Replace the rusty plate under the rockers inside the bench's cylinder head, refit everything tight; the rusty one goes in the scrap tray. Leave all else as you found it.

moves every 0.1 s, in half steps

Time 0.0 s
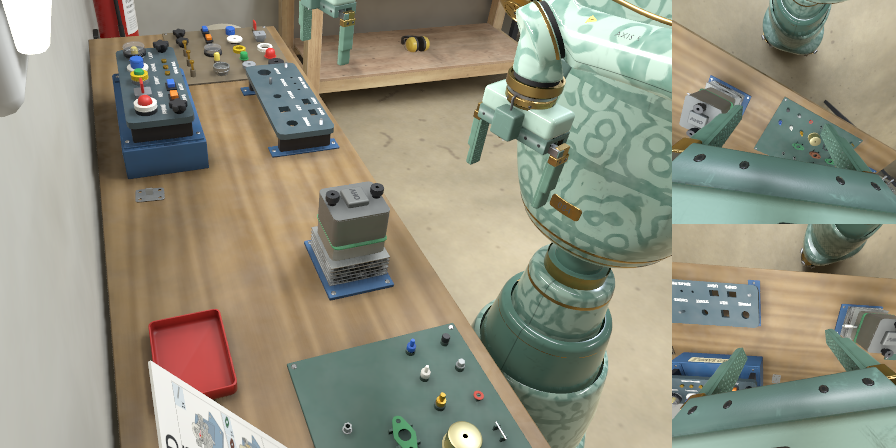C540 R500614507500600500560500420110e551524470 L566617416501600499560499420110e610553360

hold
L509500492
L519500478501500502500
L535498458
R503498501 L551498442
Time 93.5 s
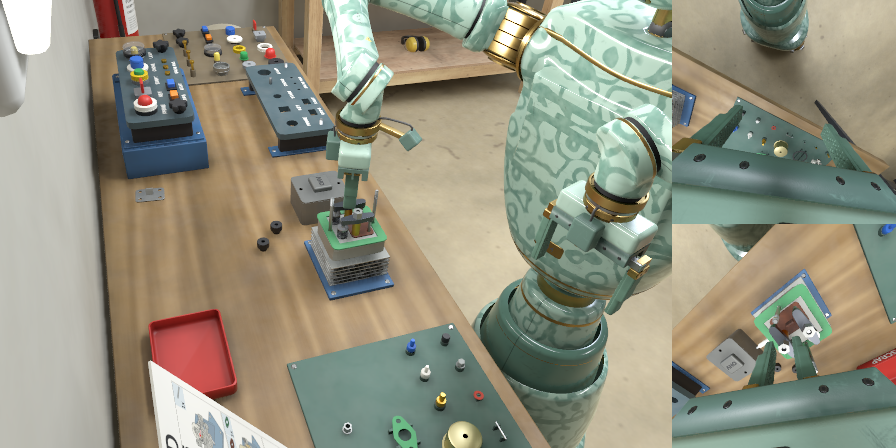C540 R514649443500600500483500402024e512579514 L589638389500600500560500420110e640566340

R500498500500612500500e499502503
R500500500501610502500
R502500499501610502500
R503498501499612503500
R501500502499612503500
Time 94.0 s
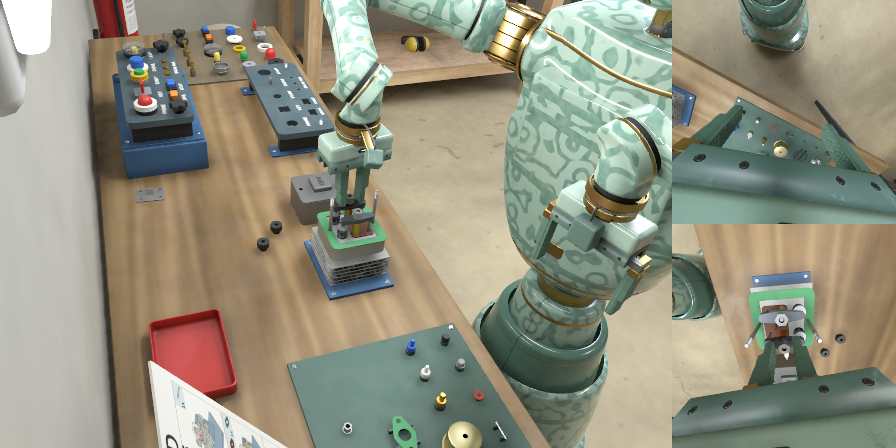C540 R514649443500600500407500462024e511580514 L589638389500600500560500420110e640566340

R501500502498610501500
R500500500498610501500
R500498500501612502500
R500500500501612502500
R502500499501610502500
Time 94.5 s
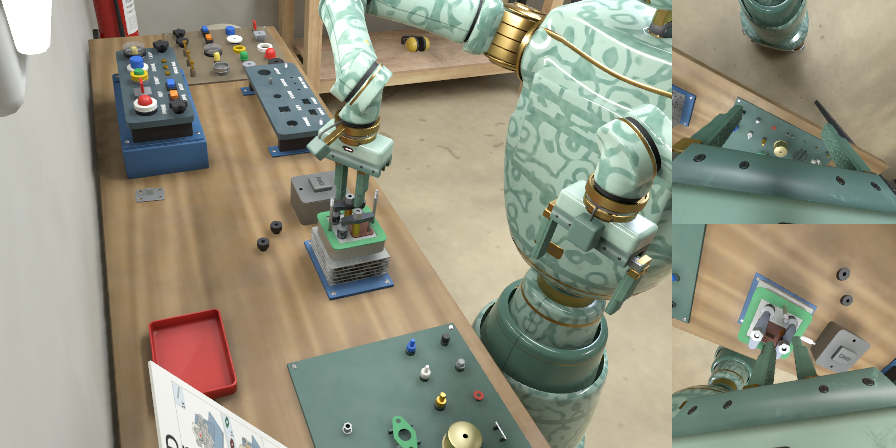C540 R514649443500600500418500558024e510584515 L589638389500600500560500420110e640566340

R503500501498610501500
R501498502498612501500e499508503
R501500502501612502500
R500498500501610502500
R502500499501610502500
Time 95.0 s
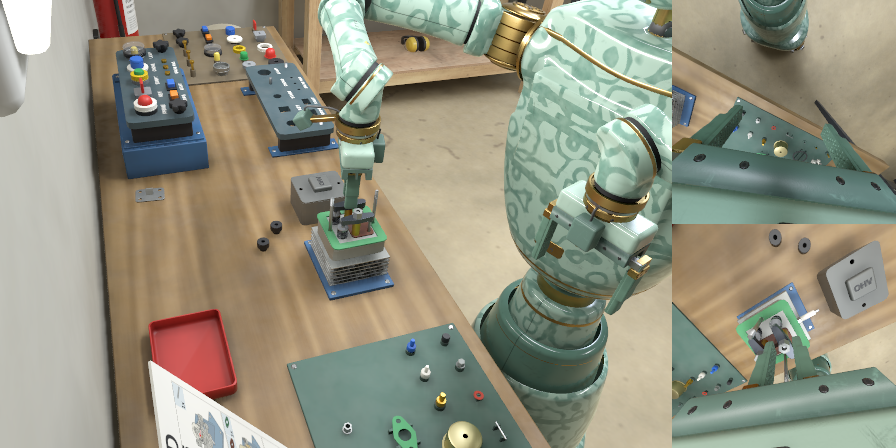C540 R514649443500600500505500600024e510587515 L589638389500600500560500420110e640566340

R500500500501612502500
R500500500499612503500
R500500500498612501500
R503500501498610501500
R501500502501604502500e499508498
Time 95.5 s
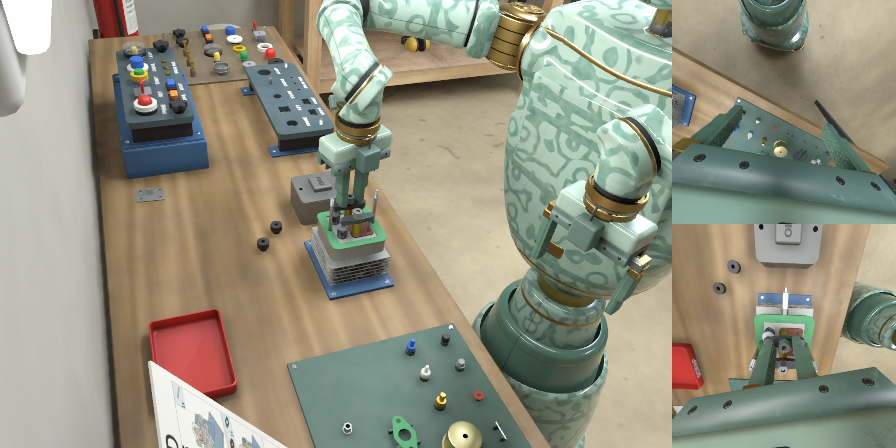C540 R514650443500600499587500549024e509592516 L589638389500600500560500420110e640566340

R501500502501566502500
R500498500500526500500
hold
R500498500500500500476
hold
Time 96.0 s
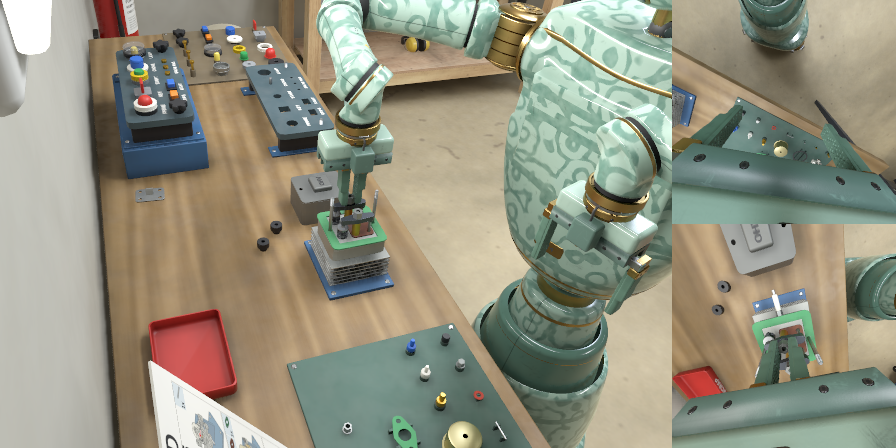C540 R514650443500600500595500531013e509593515 L589638389500600500560500420110e640566340

hold
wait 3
R502498499500456500500
R502498499499414498500
R502498499499394498500
R502498499499392498500
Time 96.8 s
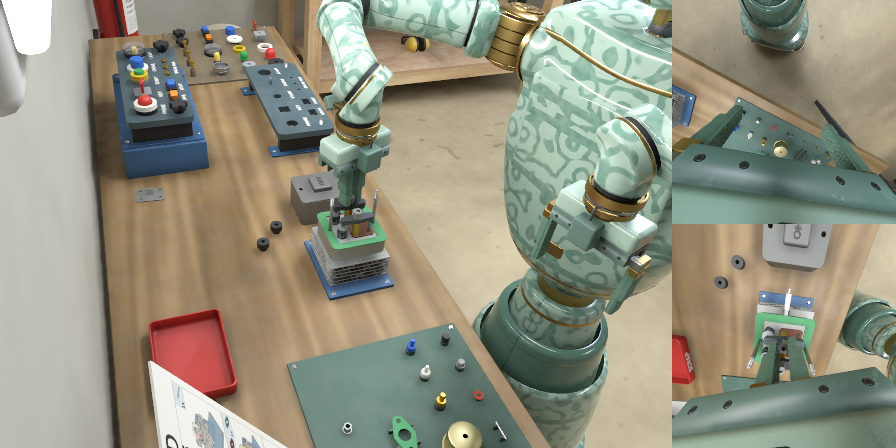C540 R514650443500600500569500572013e509591515 L589638389500600500560500420110e640566340

R500498500501392497500
R500498500501394497500
R500498500500394500500
R500498500500394500500
R500498500501392497500
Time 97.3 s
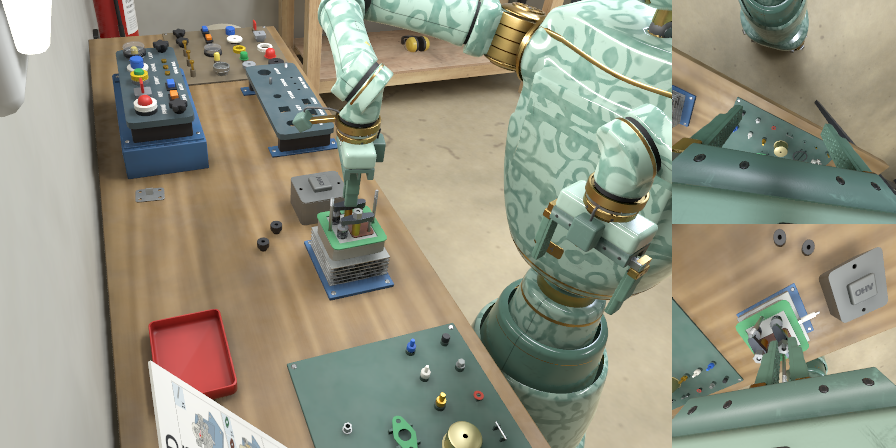C540 R514650443500600500480500598013e510588515 L589638389500600500560500420110e640566340

R502498499501392497500e502482496
R500498500499394498500
R500498500500394500500
R500498500500394500500
R500498500499392498500
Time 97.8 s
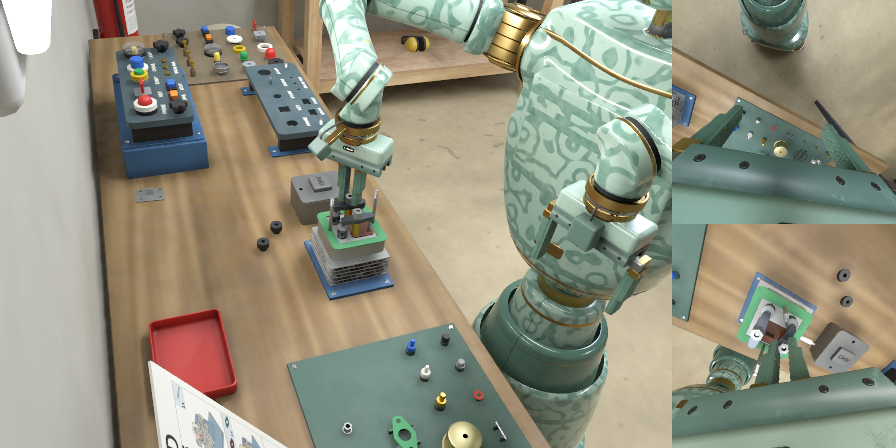C540 R514649443500600500408500539013e510584515 L589638389500600500560500420110e640566340

R502498499501392497500
R502498499501394497500
R502498499501394497500
R500498500499392498500e504482499
R500498500499392498500
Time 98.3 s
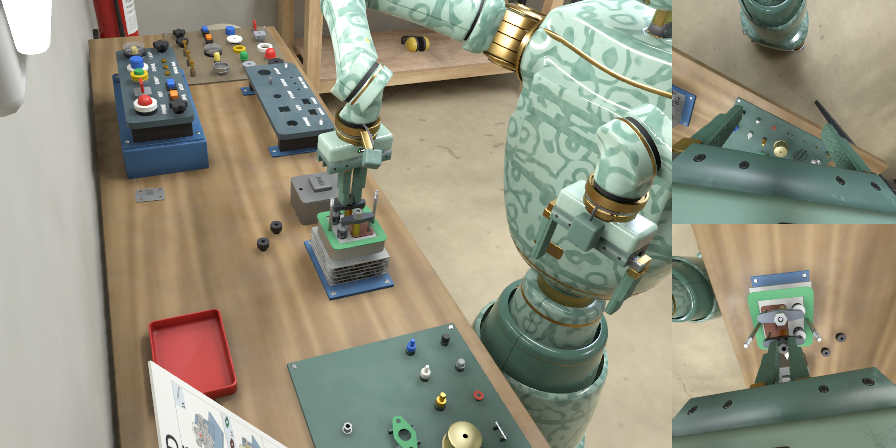C540 R514649443500600500416500446013e511581514 L589638389500600500560500420110e640566340

R500498500501394497500
R502498499501394497500
R502498499501394497500
R501498502501392497500
R501496502501392497500
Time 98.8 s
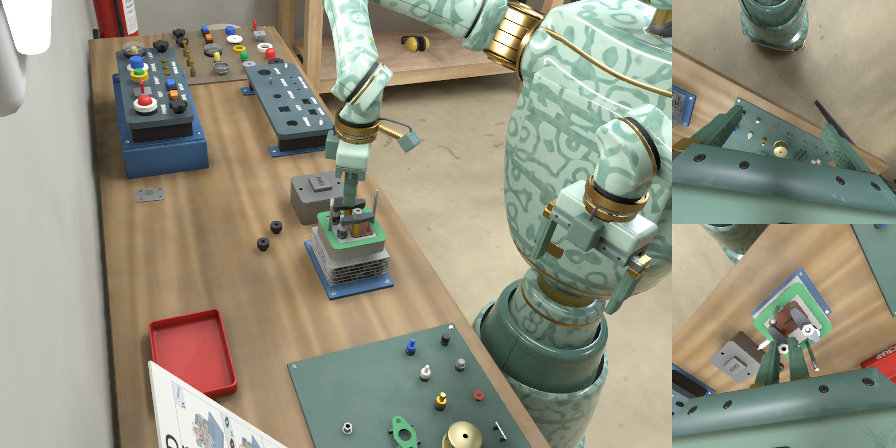C540 R514649443500600500497500400013e512578514 L589638389500600500560500420110e640566340

R501494502502394499500
R501494502502400499500
R501492502502436499500
R502496499500476500500
R502500499500496500500
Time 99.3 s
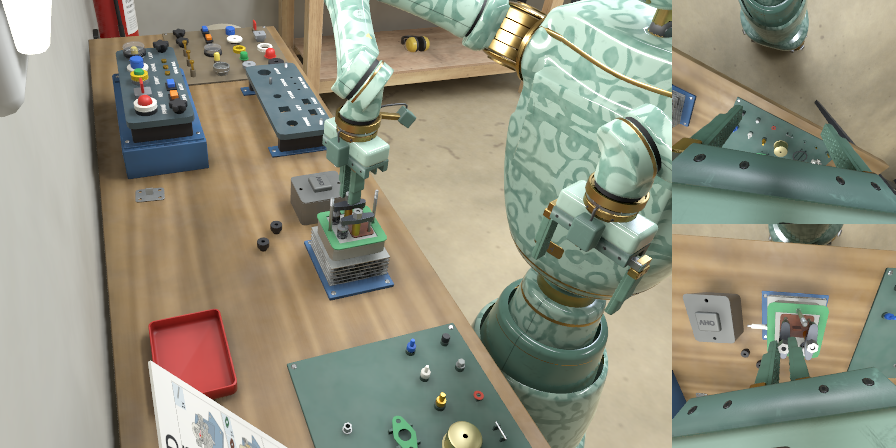C540 R514648443500600500559500420013e512576513 L589638389500600500560500420110e640566340

hold
hold
R501482502
R500464500500504500500
R496448498500524500500
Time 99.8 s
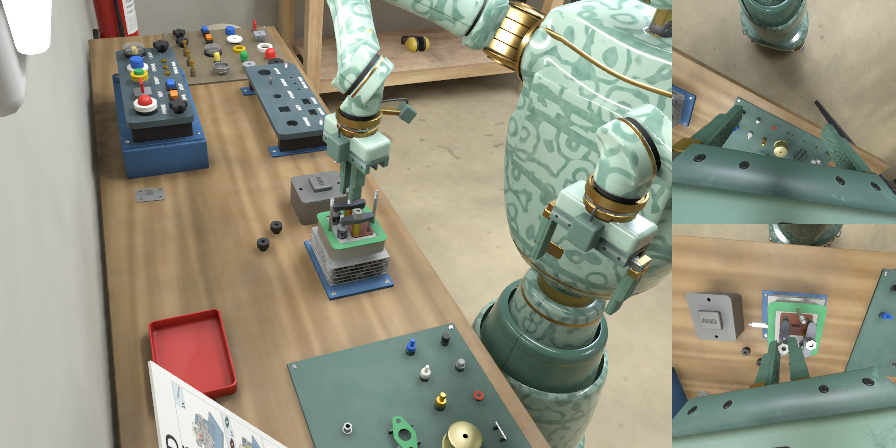C540 R514645443500600500559500419013e513575514 L589638389500600500560500420110e640566340

R487444494500548500500
R459458482500576500500
R431478469501596502500
R414494461499608503500e496504450
R410500459501610504500e497506449
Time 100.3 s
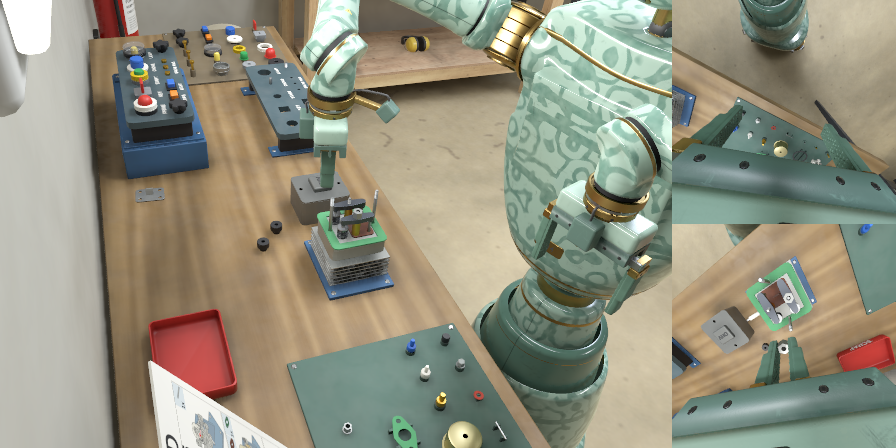C540 R502637437501600501493501400013e513572508 L589638389500600500560500420110e640566340

R412510462499610503500e496514443
R416524464499610503500e494528444
R435554474501610504500e490544452
R452578482501608504500e490552463
R467592490499608506500
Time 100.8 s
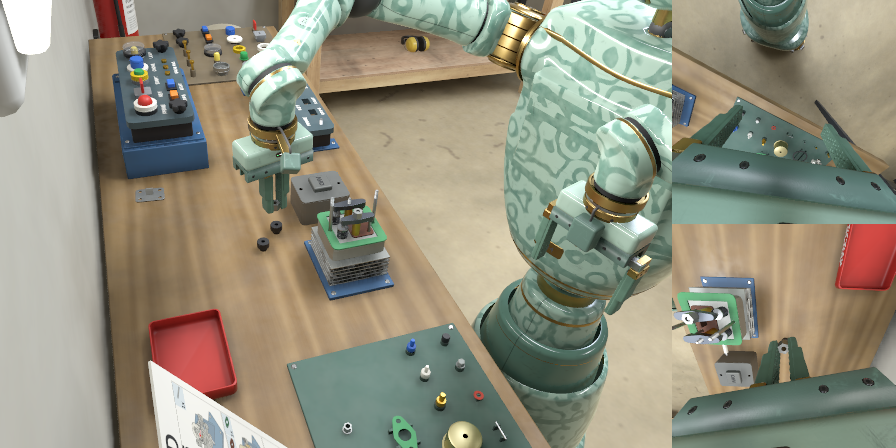C540 R483647429501600501412502452013e511581494 L589638389500600500560500420110e640566340

R477596494499610506500
R483598497499610503500
R488598496499610503500
R492596498499608503500
R497588499499600503500
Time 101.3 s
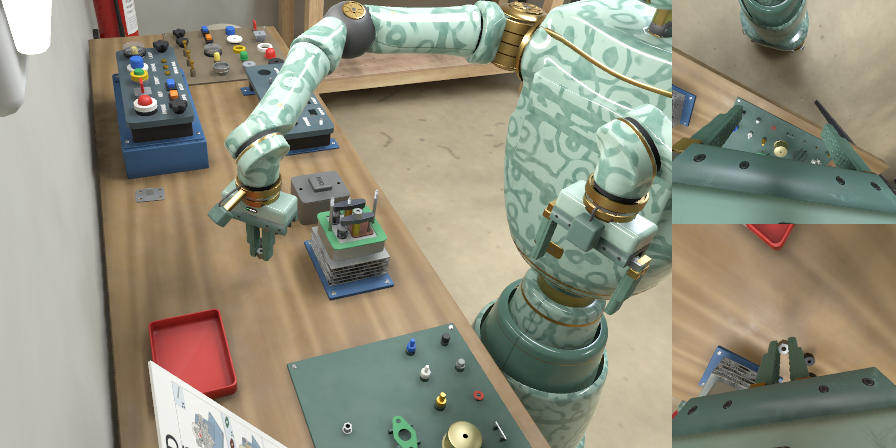C540 R478672428501600500412501548013e510597489 L589638389500600500560500420110e640566340

R501566502499564503500
R501544502
R501524502
R503514501
R503506501500500500500
